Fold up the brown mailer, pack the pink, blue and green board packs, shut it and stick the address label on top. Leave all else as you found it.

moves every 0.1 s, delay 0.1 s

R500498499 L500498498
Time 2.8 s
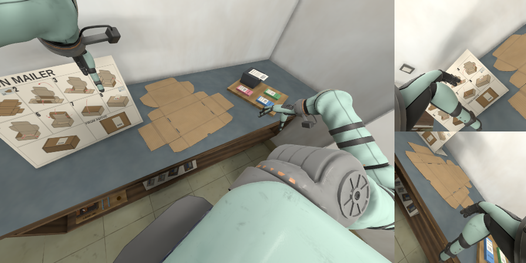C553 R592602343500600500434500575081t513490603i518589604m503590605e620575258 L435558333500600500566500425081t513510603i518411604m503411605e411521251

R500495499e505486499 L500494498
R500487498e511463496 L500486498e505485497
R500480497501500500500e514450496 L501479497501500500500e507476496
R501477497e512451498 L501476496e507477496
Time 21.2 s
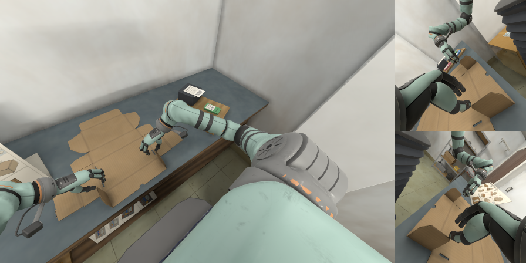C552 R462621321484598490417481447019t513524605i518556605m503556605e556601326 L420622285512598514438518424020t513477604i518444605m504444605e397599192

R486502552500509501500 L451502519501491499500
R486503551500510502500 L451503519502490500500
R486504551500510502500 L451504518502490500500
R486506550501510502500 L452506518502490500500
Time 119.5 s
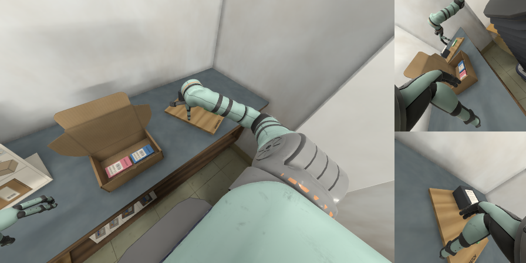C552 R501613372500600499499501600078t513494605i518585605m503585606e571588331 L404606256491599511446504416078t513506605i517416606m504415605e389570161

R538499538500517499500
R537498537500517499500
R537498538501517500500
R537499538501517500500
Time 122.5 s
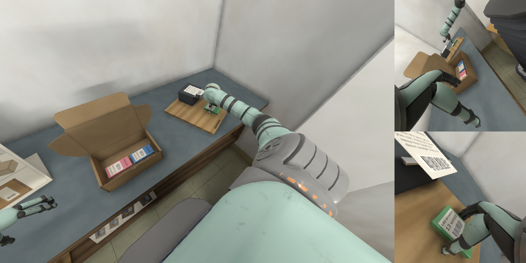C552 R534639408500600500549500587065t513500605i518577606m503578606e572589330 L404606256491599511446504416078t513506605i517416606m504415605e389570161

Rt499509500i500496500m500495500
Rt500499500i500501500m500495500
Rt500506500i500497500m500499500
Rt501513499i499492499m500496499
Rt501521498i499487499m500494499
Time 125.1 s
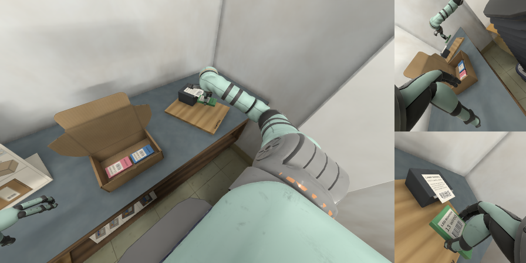C552 R520612393500600501529499596050t513507604i518569605m504569605e576584331 L403606256491599511446504416078t513506605i517416606m504415605e389570161

R464499461499483500500
R463499461499483500500
R463499460499484500500
R463499461499484501500
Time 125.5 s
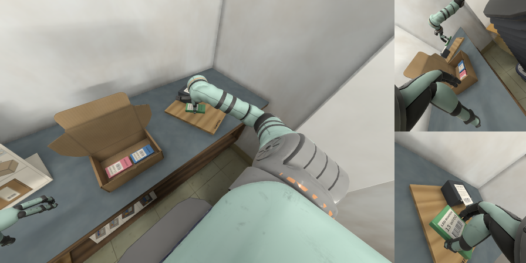C552 R504613376500600501505499600050t513507604i518569605m504569605e573588330 L403606256491599511446504416078t513506605i517416606m504415605e389570161

R463500461499484501500
R462500462500485500500
R462501463500486500500
R461501464499487501500
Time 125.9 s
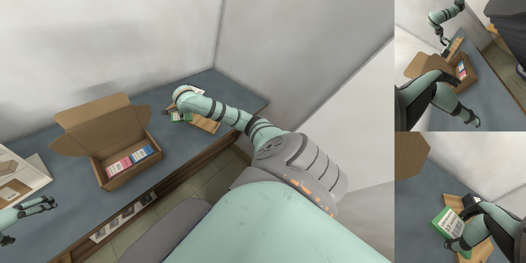C552 R488613360501600501482499598050t513507604i518569605m504569605e564592331 L403606256491599511446504416078t513506605i517416606m504415605e389570161

R461502465499488501500
R461502466500488500500
R460503466500488500500
R460503467499489501500
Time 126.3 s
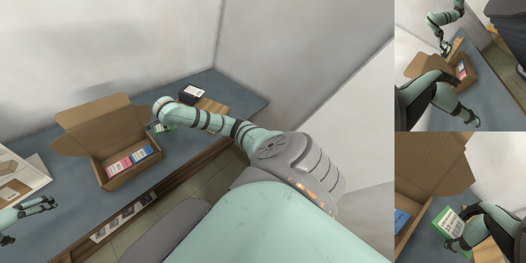C552 R470615345501600501464499593050t513507604i518569605m504569605e550597330 L404606256491599511446504416078t513506605i517416606m504415605e389570161

R461503467499489501500
R461503467500489501500
R461503467500489501500e464500494
R460503467500490501500e464497494
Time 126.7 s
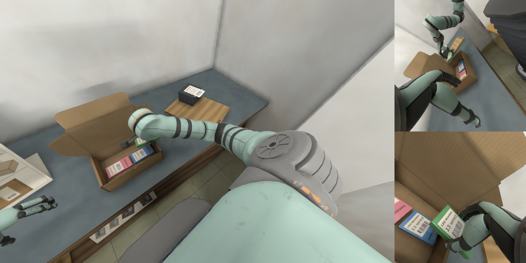C552 R452617330500600501449500586050t513507604i518569605m504569605e534600327 L404606256491599511446504416078t513506605i517416606m504415605e389570161

R461503468500490500500
R464502470499490500500
R478500481499493501500
R494499494
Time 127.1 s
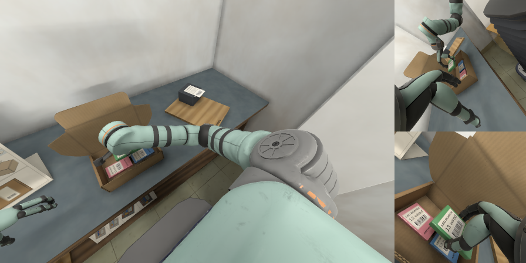C551 R436619317501600500437500578050t513507604i518569605m504569605e519598323 L404606256491599511446504416078t513506605i517416606m504415605e390570161

hold
hold
R502498500
hold
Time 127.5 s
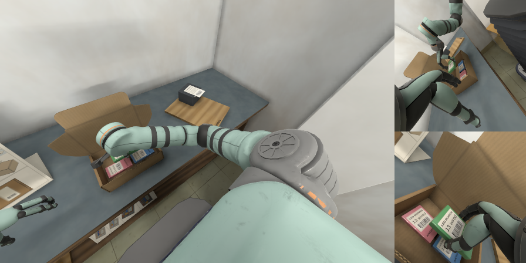C552 R435619317500600500436500577050t513507604i518569605m504569605e517598323 L404606256491599511446504416078t513506605i517416606m504415605e389570161

R500510501
R499529503
R499537504
R500532503e507503500
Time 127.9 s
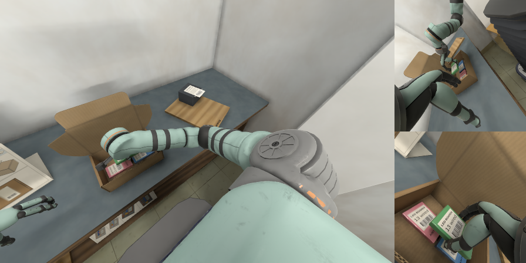C551 R435627318500600500436500577050t513507604i518569605m504569605e519599323 L404606256491599511446504416078t513506605i517416606m504415605e390570161

R501525502e505502501
R502519501e503503500
R502511500e502502499
R501503500m499493499
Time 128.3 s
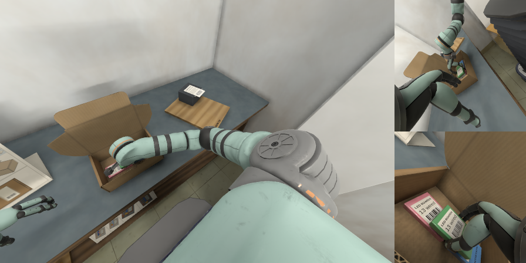C552 R434637318500600500436500577050t513507604i518569605m504569605e521600322 L404606256491599511446504416078t513506605i517416606m504415605e390570161

hold
hold
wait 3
R502499500
hold
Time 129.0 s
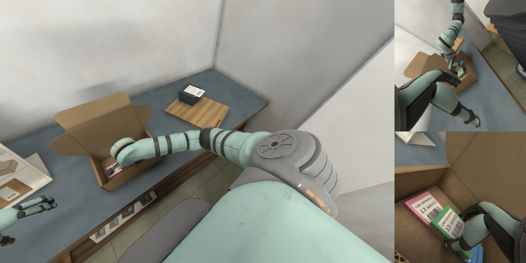C552 R434639318500600500436500577050t513507604i518569605m503569605e521601322 L404606256491599511446504416078t513506605i517416606m504415605e390570161

R502498500
hold
hold
R501499500t501516499i500491500m500495500 L503485515505495497500t500503499i500497499m500497500
Rt500505500i500497500m500498500 L505473530510490494500t500505499i500495499m500495500
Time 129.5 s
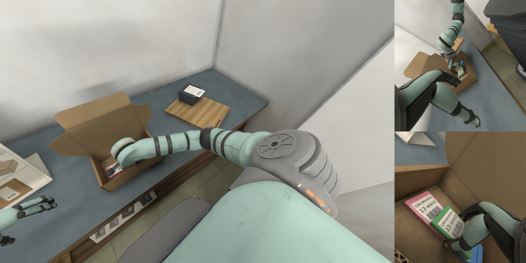C552 R434639318500600500436500577050t513507604i518569605m503569605e521601322 L404605257492599512447505415078t513506605i517416606m504415605e390570161

Rt500499500i500501500m500501500 L506469536512489493500
Rt500498500 L506468536513489493500e496514524
Rt500498500i500502500m500502500 L506468536513489494500e497515526
R502495499t500498500i500502500m500502500 L506468535513488494500e498514528
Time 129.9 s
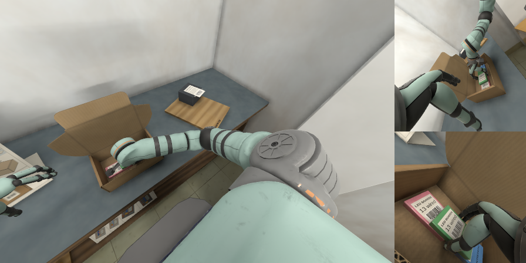C552 R434639318500600500436500577054t513504604i518571605m503571605e521601322 L406592273499596528463525411081t512510603i517412605m504410605e387574170

R503482498t500495500i500506500m500506500 L506469535513488493500
R504469497t500491500i500511500m500511500 L506470536513489493500
R507459494500500501500t500487499i500514500m501515500 L503472538513489493500
R511454493501499501500t500489499m501513500e497495504 L500475540513488493500
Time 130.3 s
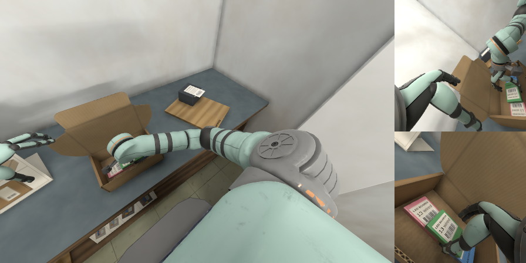C552 R435629317500600500436500577068t513498605i518579606m503579606e521600322 L407579289502589545482544412081t513511603i517412605m504410605e386579183

R516453500502497504500i500507499e505492511 L496479542513488493500
R520455509504494507500 L492484542513488494500
R523457516505492509500 L490494540513488494500
R524459520506491511500 L490502535511490495500
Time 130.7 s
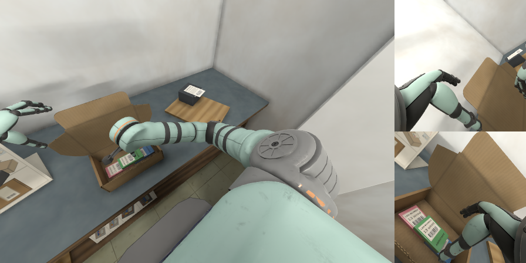C552 R442609319491600504432491572081t513490603i518588604m503589606e524597326 L404571308502579561503561421081t513511603i517412605m504410605e390587199

R525460521507490512500 L494503521507494497500
R524460521507490512500
R524460520506490512500
R523460521506489512500
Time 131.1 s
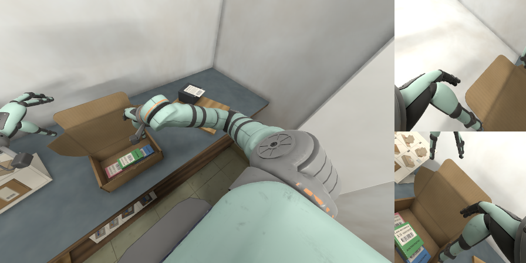C552 R452592328472595511425471560081t513489603i518589604m503589606e541590335 L402572316501574567511567426081t513511603i517412605m504410605e395593207

R518461523507489513500
R510462526508488514500 L501499500
R495468528508488515500
R479477528508488515500
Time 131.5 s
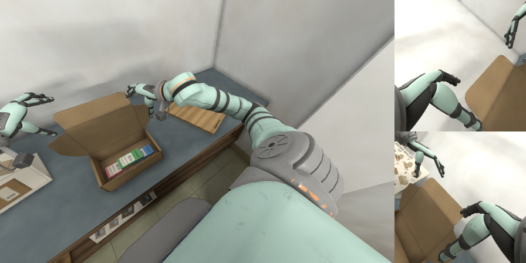C552 R456576339452587514424451542081t513489603i518589604m503589606e559583338 L402573316501574567511567426081t513511603i517412605m504410605e395594207

R469490525507489514500
R468501521506491512500
R480503512504495508500
R494501504
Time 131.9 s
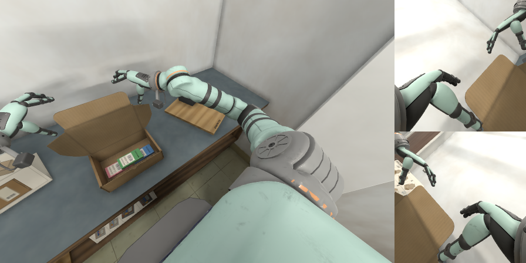C552 R444572349435575513429435526081t513489603i518589604m503589606e557585337 L402573316501574567511567426081t513511603i517412605m504410605e395594207

hold
hold
hold
hold
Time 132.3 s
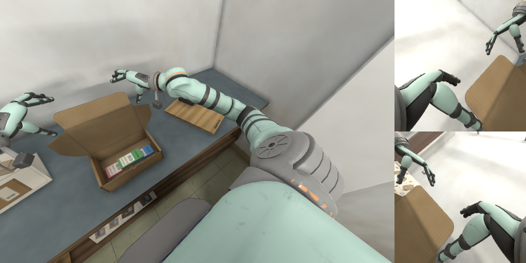C552 R443572350434574513430433525081t513489603i518589604m503589606e556586337 L402572316501574567511567426081t513511603i517412605m504410605e395594207

R499499499 L499499500
R499499498500499500500 L499499500
R499499498
hold
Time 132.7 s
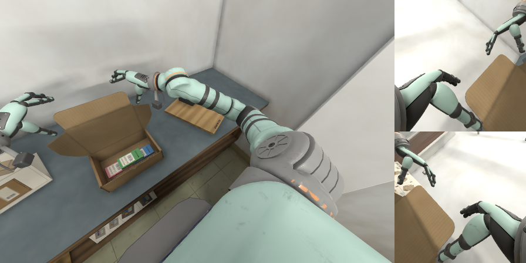C552 R443573349434574513430433525081t513489603i518589604m503589606e556586336 L401573316501574567511567426081t513511603i517412605m504410605e395594207

hold
Le504503503
Le512511508
Le519518513
Le523520516
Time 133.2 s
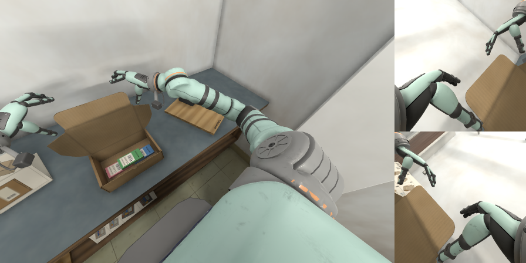C552 R443573350434574513430433525081t513489603i518589604m503589606e555586337 L401573316501574567511567426081t513511603i517412605m504410605e398596208

Le522517515
hold
hold
hold
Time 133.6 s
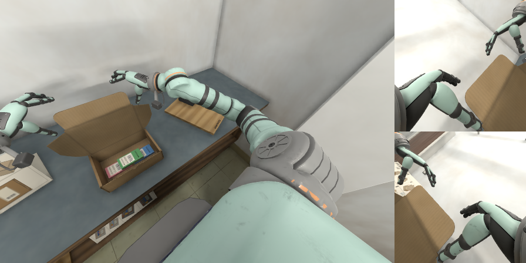C552 R443573349434574513430433525081t513489603i518589604m503589606e555586336 L401573316501574567511567426081t513511603i517412605m504410605e405603213

Re497505498
Re491516492
Re484526485
Re479529481
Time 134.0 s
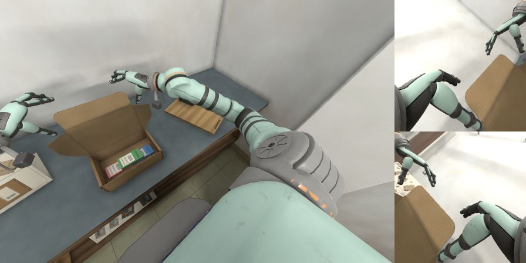C552 R443573349434574513430433525081t513489603i518589604m503589606e554589335 L401573316501574567511567426081t513511603i517412605m504410605e405603213

Re477529479
Re480523482
hold
hold
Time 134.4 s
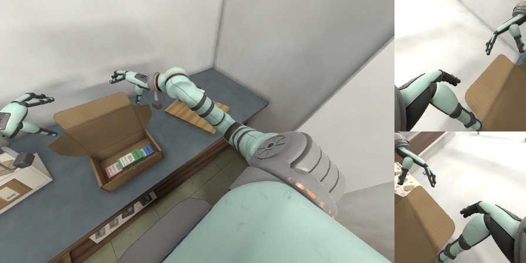C552 R443573350434574512430433525081t513489603i518589604m503589606e545600327 L401573316501574567511567426081t513511603i517412605m504410605e405603213

hold
R500513497501499500500 L502513498500501501500
R499527496502497500500 L503528497500503502500
R500530496502495501500 L504531496501504503500e509513485
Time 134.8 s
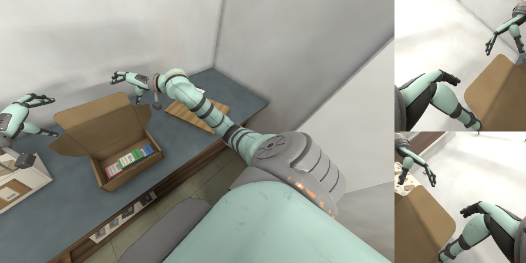C552 R443576349434574513430433524081t513489603i518589604m503589606e545602325 L402575316501574567510567426081t513511603i517412605m504410605e406604212

R501527496502493501500 L504527496502506503500e506509485
R503516494504489502500 L505516496503511504500e494498484
R504505492506485503500e515489509 L507506495504515505500e483488485
R504501491507484503500 L508501494504517506500i501498499e480485487
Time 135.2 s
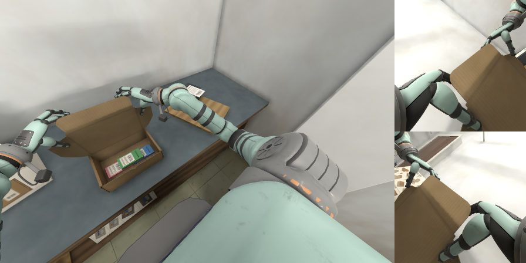C552 R443587347431572508429431513081t513489603i518589604m503589606e552604323 L403587315504572569499569428081t513511603i517412605m504410605e407607205

R504499491507483504500 L507499494504517506500e483486492
R504499492507483504500 L507498494505517506500e488489496
R504498492507483503500 L508499494505518506500i501497499e494493501
R504498490507483504500 L508498494505518506500i501496498
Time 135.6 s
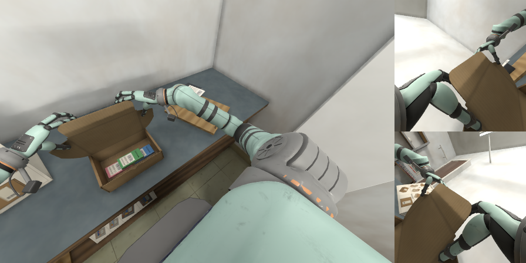C552 R444587344427568498433427488081t513489603i518589604m503589606e556599327 L407587313515568571475572436081t513511603i518413605m504410605e400601200

R505498490507482504500 L508498494505517506500
R505500490506482502500 L509500493504517506500i500496499
R506500491506483501500 L508501492502518506500
R506501491507483501500 L507501492501518506500t500499500
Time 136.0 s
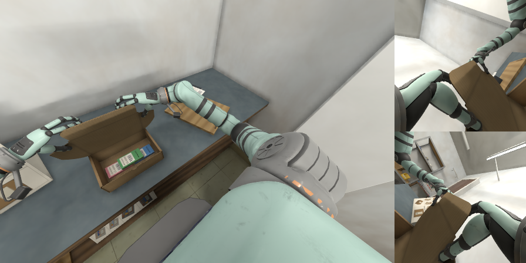C552 R446588339426565485443427463081t513489603i518589604m503589606e553599327 L411588310528566570453573450081t513511603i518412605m504410605e400600203

R505501492507482500500t499501500 L507500493501517507500
R504501493508483498500 L506501495500517508500t499499500
R503500494509484497500t498501500 L505501496499517509500
R502501494511485495500 L505501497498514511500t497499500i500501500
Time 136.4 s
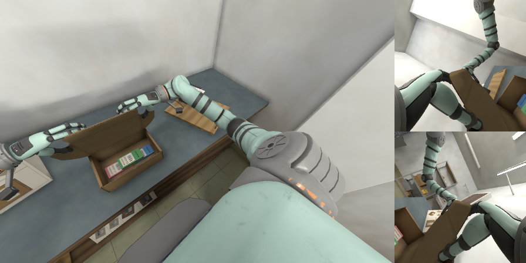C552 R448589336431568474455432442081t515489603i517589604m503589606e548596331 L414589307539568562434568466081t515511603i518408603m504410605e397596208

R501502494513487494500t496501500 L506502498496512514500i501501501
R501503493514489493500t494502500i503500500 L507503498495511515500t494498500i502502501
R501503492515490492500 L507503498495510516500
R499503493516493492500t493502500 L507504499495507517500t493497500i503502501
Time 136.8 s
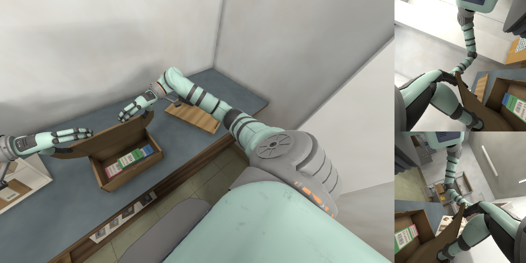C552 R449590334443578474463447424081t516489603i516589604m503589606e544589336 L416591306536578551418553477081t516511603i516409603m504410605e394589213

R498504493517496491500t493502500i504501500 L506504500495504518500t493497500
R498505494517499491500t492502500 L506505501494501519500t493497500i503501501
R497506494518501491500t493502499 L506506501494499519500t493497500
R497506495517503491500t494502499 L505506502495497519500t494497500
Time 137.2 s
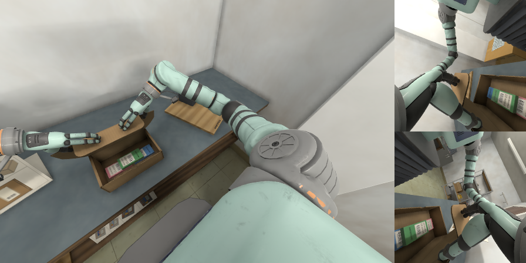C552 R449593332455589490462471412081t514490603i518590604m503589606e542582339 L417593306518589543406528480081t514509603i517410604m504410605e391582216

R497505497515504492500t495502499 L504505503495496517500t496497500
R497503498510503496500t496502500i499499500 L502503502497497510500t498497500m500501500
Rt499502500 Lt500499500i499499499
Rt500502500i498500500 Lt503504500
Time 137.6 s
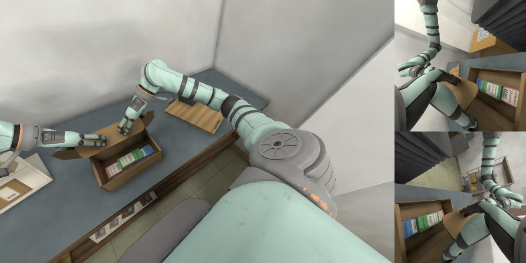C552 R448596332464593511456494410081t509492602i520589604m503591605e540578342 L418596307496593537404506474081t509506603i519413605m503409605e389578219

R500499500t501502500 L499499499500500501500t504505500
Rt501499501m501498500 Li499497499m500502501
Rt502498501i500497501 Lt502500501i499498500m500503501
R510492505500500499500t503507502i500491501m500492500 L493492491t501488502i500504500m500508501
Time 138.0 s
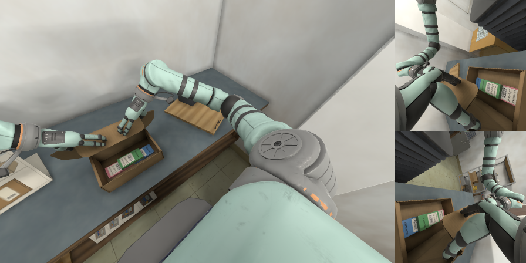C552 R448596332464593512456494410081t510494603i518589604m503591605e540578341 L418596307495593537404505474081t512510603i518414605m503408605e389577219

R526481514t503513501i500489501m500487500 L482481478t500483501i500511500m500514500
R533480520501498502500i500488500m500487500 L474480471502502501500t500486500i500512500
R531487523503494506500t501509500i500488500m500487500 L471486473507506502500t500491500i500512500m500512500
R526494524505490509500t500502500i500496500m500497500 L471495478510510502500i500505500m500510500
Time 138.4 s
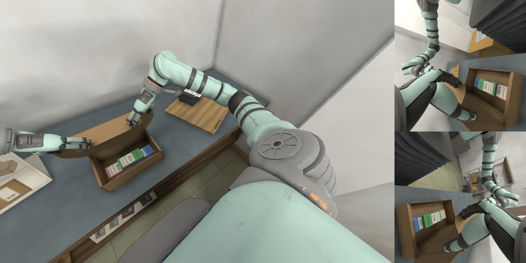C552 R457590337463592512457494410063t513504605i518579605m504580605e548574343 L411590299494592538403505475062t513496605i518422605m503420605e385574211

R521500524505489511500t501517499i500487500m500492500 L472501483511512502500t500497500i500505500m500505500
R518504523505488512500t502530494i500480497m500488498 L473504486512512502500m500505500
R518505523505488512500t502533492i500478496m500487498 L475504487512511503500t500494499i500504500m500499500
R513507522505488511500t499492500i500505500m500500501 L477506491512511503500t500499500i500501500m500502500
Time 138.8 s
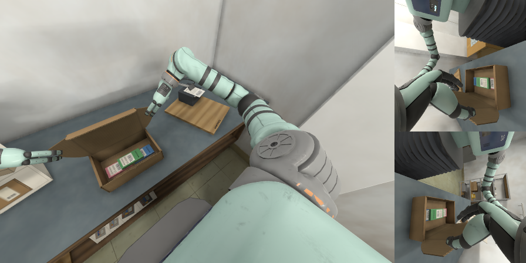C552 R466590348447584511473495404036t514519604i518564605m504570605e556577341 L399590292500584554400505492050t513491605i518429605m503428605e385577202

R506510520506489511500t498479504i500514502 L479510498512512503500t500501500
R498514518506489511500 L482515505512512503500
R492517517505489511500m500502500 L485517511512511503500
R488519516505489511500t500496500 L486518514512511504500
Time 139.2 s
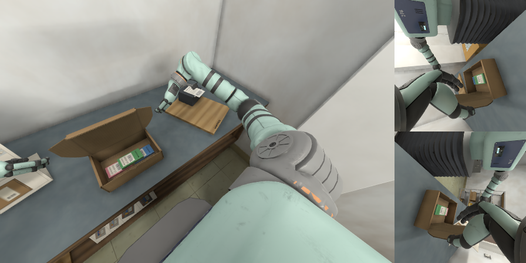C552 R469594356433574507489499401038t513516604i518566605m503569605e555581339 L390594291506574567400501508047t513490604i518431605m503430605e387581202

R488519516506489511500 L486519515512511504500
R492513511505492509500 L490514510509508503500
R497504504
L501499500501500501500
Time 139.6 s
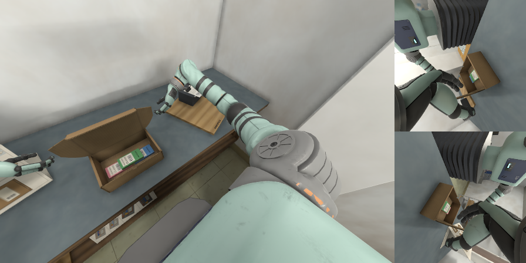C552 R464602363420560498507506400047t512510605i518569605m503569605e546585338 L384602297517561578404493526048t513491604i518430605m503430605e390584210

R501498498501500500500
hold
Rt500501500i500499500 Lt500499500i500501500
R494498495t500505500i500495500m500495500 L506498503t500495500i500505500m500505500
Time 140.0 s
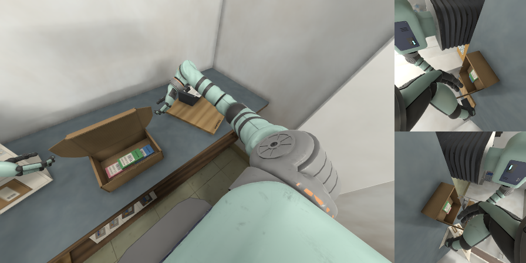C552 R463603364420560499507508401047t512510605i518569605m503569605e546585338 L384602298516560578404492526048t513491604i518430605m503430605e390585210

R487498487500499499500 L515498508
R483499483t500505500i500495500m500495500 L520499512500499500500t500495500i500505500m500505500
R481498482501499500500t500504500i500495500m500495500 L522499513t500496500i500505500m500505500
R486499486t500504500i500495500m500495500 L517498509t500496500i500505500m500505500
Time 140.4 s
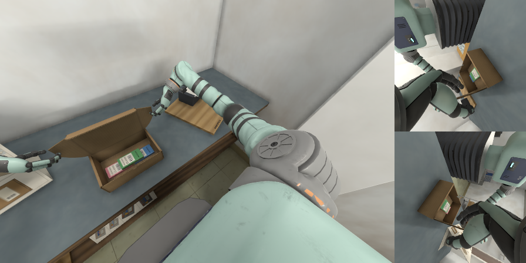C552 R458603359420561498508507401038t513514605i518565605m504565605e543586337 L389603301516561578404492525039t513487604i518435605m503435605e392586212

Rt500504500i500495500m500495500 L508498503t500496500i500505500m500505500
R500498498t500505500i500495500m500495500 Lt500496500i500505500m500505500
Rt500505500i500495500m500495500 Lt500496500i500505500m500505500
Rt500505500i500495500m500495500 Lt500496500i500505500m500505500
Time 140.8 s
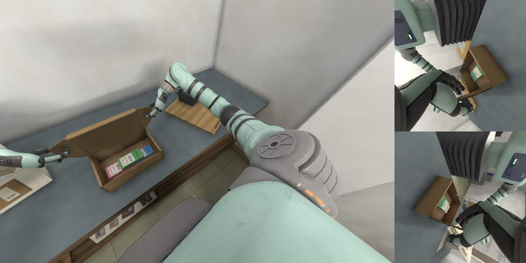C552 R455603356420561498509508401028t513518605i518559605m504559605e541587337 L393603304515561578404492525029t513483604i518441605m503440605e393587213

R501499498t500505500i500495500m500495500 L501499498t500496500i500505500m500505500
R502499496t500505500i500495500m500495500 L503499497500500501500t500496500i500505500m500505500
R503499495t500505500i500495500m500495500 L504499496t500496500i500505500m500505500
R504499495t500506500i500494500m500495500 L504499495t500495500i500505500m500505500
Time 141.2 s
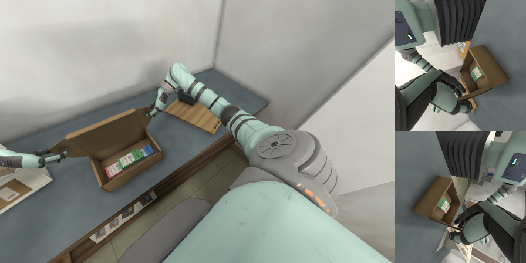C552 R455603356420560498509508401017t513524605i518553605m504553605e542587337 L394603304515561578404492525019t513478605i517447605m503446605e393588212

R504499495t500506500i500494500m500495500 L504499495t500495500i500505500m500505500
R503499494t500506500i500494500m500495500 L505499496t500499500i500505500m500505500
R503499494t500500499i500494500m500500499 L505499496t500501500i500505500m500505500
R502499496500500499500t500510497i500494498m500496498 L504499497i500506500m500505500
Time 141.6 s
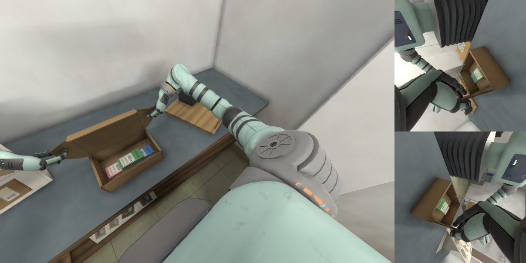C552 R456603354420560498509508401008t513528605i518547606m504549606e544588336 L395603302515561578404491525011t513475605i517452606m503451605e393589211

Rt502524490i499487493m500492496 Lt500497500i500503500m500501500
Rt504535481i498481487m501488494 Lt501481494i499509495m500504497
Rt505534479i498481487m501486493 Lt503468486i499517489m501508494
Rt505533480i498480488m501485492 Lt505464480i498520486m501512493
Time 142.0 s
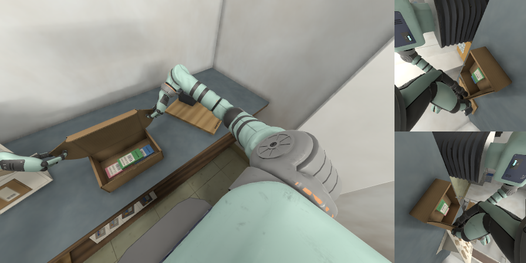C552 R457603353421561498509508401000t513533604i518542604m504549605e544588336 L396603302515561578404491525005t513474605i517459605m503455605e393589210

Rm499486493 Lt505468482i499517488m501513492
Li499518489m500514492
R502497498t507532481 L501498498
hold
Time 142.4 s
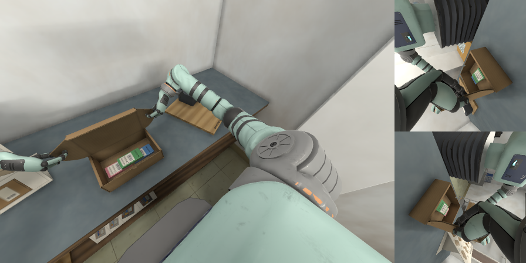C552 R457603353421561497510508401000t511534603i517542604m501548605e544588336 L396603302515561578404492525000t513469603i517461603m504455605e393589210

hold
R501498499500502501500 L501499499500498500500
R501498495500509501500e506512492 L506499498500491499500
R502499490499516501500 L511500496501484499500
